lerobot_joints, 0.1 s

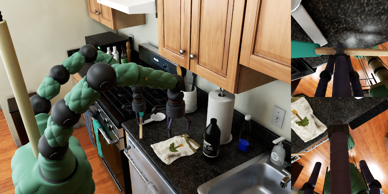R joints 3 21 11 85 -23 63 7, 558 -272 286, 0 0 -100, 0 -100 0, 102. L joints 1 47 8 87 -31 41 25, 588 175 71, 0 0 -100, 4 -100 0, 24. Torso joints 371. Camera -7 -1103 1027, 39 78 -49, 88 -48 -5
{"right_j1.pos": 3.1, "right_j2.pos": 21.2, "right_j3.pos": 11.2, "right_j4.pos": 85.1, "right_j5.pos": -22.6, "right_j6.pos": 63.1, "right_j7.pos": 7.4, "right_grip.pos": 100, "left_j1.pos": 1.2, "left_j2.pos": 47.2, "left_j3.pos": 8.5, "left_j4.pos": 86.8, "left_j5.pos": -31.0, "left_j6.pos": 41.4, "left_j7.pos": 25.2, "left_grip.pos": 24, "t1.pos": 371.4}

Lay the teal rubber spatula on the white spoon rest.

{"right_j1.pos": 3.1, "right_j2.pos": 21.2, "right_j3.pos": 11.2, "right_j4.pos": 85.1, "right_j5.pos": -22.6, "right_j6.pos": 63.1, "right_j7.pos": 7.4, "right_grip.pos": 100, "left_j1.pos": 2.1, "left_j2.pos": 49.0, "left_j3.pos": 7.0, "left_j4.pos": 84.3, "left_j5.pos": -30.4, "left_j6.pos": 42.7, "left_j7.pos": 11.6, "left_grip.pos": 9, "t1.pos": 371.4}
